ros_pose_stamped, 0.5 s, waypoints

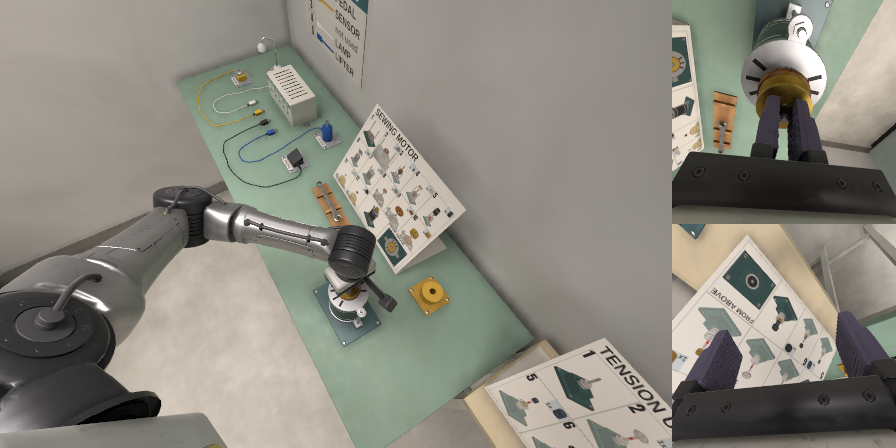R 326 -512 1108, 18 1 -98, -71 69 -13, 94. L 388 187 1045, 0 0 -100, -98 20 0, 13. Base. Head 45 61. Camera 206 46 1731, 34 34 -88, 71 -71 0
right_pose: {position: {x: 0.3260, y: -0.5118, z: 1.1084}, orientation: {x: -0.394, y: 0.915, z: -0.033, w: 0.085}}
right_gripper: {position: 0.0940}
left_pose: {position: {x: 0.3878, y: 0.1867, z: 1.0450}, orientation: {x: -0.634, y: 0.773, z: 0.001, w: 0.001}}
left_gripper: {position: 0.0127}
base: {forward: 0.0000, left: 0.0000, turn_left: 0.000}
head: {pan: 0.787, tilt: 1.066}

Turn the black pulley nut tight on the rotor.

right_pose: {position: {x: 0.3256, y: -0.5120, z: 1.1080}, orientation: {x: -0.394, y: 0.915, z: -0.033, w: 0.085}}
left_pose: {position: {x: 0.3878, y: 0.1859, z: 1.0453}, orientation: {x: -0.456, y: 0.890, z: 0.000, w: 0.002}}
left_gripper: {position: 0.0003}
